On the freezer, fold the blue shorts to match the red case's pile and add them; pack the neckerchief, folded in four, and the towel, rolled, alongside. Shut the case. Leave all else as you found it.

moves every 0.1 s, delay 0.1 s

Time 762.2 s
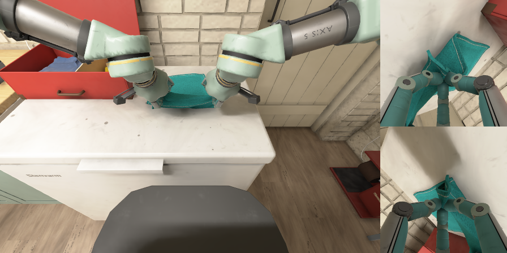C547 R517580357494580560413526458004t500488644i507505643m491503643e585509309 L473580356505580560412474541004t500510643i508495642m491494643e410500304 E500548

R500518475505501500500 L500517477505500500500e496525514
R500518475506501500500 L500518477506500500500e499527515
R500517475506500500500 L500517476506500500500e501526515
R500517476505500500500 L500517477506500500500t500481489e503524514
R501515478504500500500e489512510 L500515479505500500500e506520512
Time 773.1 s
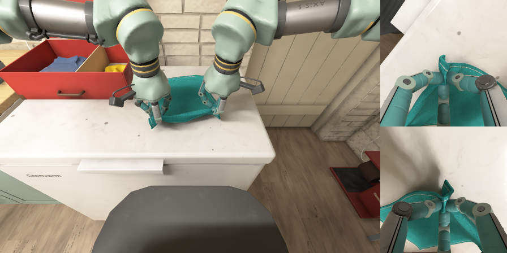C547 R516581346495598520420508440005t500489643i508506642m491507643e584511311 L474581336500600507403499524005t500512643i509496642m491495642e408513310 E500548

hold
hold
hold
R501494500 L500494501501501500500
R501489502499500500500 L500488503
R502480505498500501500 L500479507501503499500
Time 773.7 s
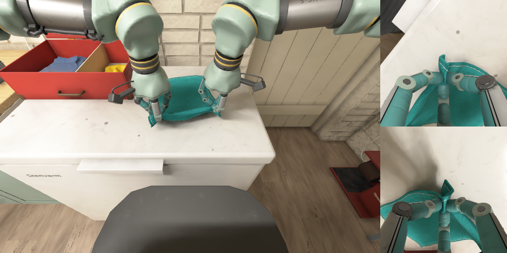C547 R516579346495598520420508440005t500489643i508506642m491507643e584511311 L474580336500600507403499524005t500512643i509496642m491495642e408512309 E500548

R503475507497500501500 L501474509501504499500
R503469508497500501500 L501469512501506499500
R504466508497501500500 L501466513501506500500
R503464508496501500500 L501463513502506500500
R503463508 L501462513502506499500
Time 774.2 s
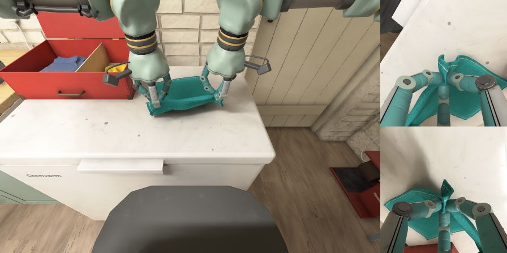C547 R517569349494598516420505440005t500489643i508506642m491507643e584507309 L474570341502600509405499530005t500512643i508496642m491495642e409507307 E500548

R503463508496500501500 L501462512502506499500
R503463507497500501500 L501462512502507499500
R502463507497501500500 L501463511501506500500
R502463506498501500500 L501462511501505500500
R502462505498502500500 L500462512501504500500
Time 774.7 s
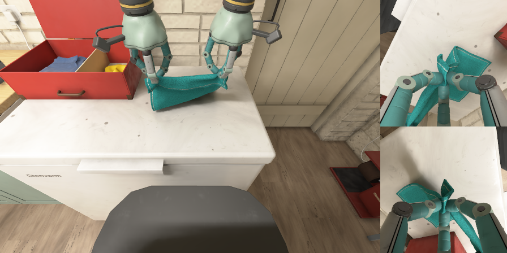C547 R518554353494599511419502441005t500489643i508506642m491507643e580500306 L475554346504599511408499538005t500512643i508496642m491495642e412500304 E500548

R502462505499502500500 L500462512501504500500
R502462505500503500500 L501462512
R502461505 L501461511500503500500
R501461504500503500500 L501461510500503500500
R501461503500503500500 L500461509500503500500
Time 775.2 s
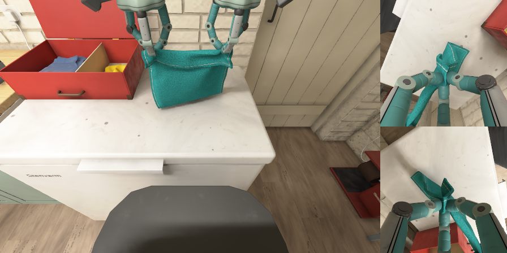C547 R519539355494599510418501443005t500489643i508506642m491507643e574493303 L475539352504599511410499543005t500512643i508496642m491495642e419493302 E500548

R501461502500503500500 L500461506500503500500
R501461501500503500500 L500461504
R501461498 L500461501500503500500
R500462495499502500500 L500462498499503500500
R500463492498502500500 L500463495
